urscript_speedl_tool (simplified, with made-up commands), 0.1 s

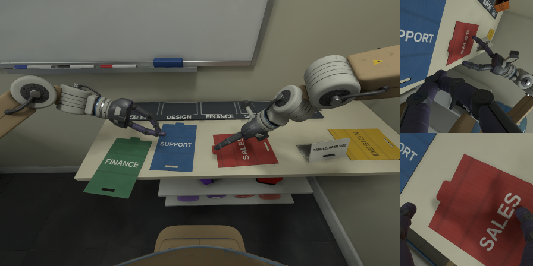R 121 426 313, -40 90 21, 83 25 49, 126, tips 0 -73 146, 0 73 147. L -122 345 324, 91 41 1, 38 -86 35, 0, tips 0 -27 136, 0 -34 156. Base. Head 0 50. Camera 1238, 0 77 64, 100 0 0

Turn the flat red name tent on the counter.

right: speedl(in_tool([-0.012, 0.012, 0.002, 0.02, 0.05, -1.36]), a=5)
right: rq_move(1)
right: set_thumb([0.000, 0.000, 0.000])
right: set_index([0.000, 0.000, 0.000])
left: speedl(in_tool([-0.002, 0.002, 0.003, 0.00, 0.00, 0.00]), a=5)
left: rq_move(255)
left: set_thumb([0.000, 0.000, 0.000])
left: set_index([0.000, 0.000, 0.000])
set_base([0.000, 0.000, 0.00])
set_head([0.00, 0.00])
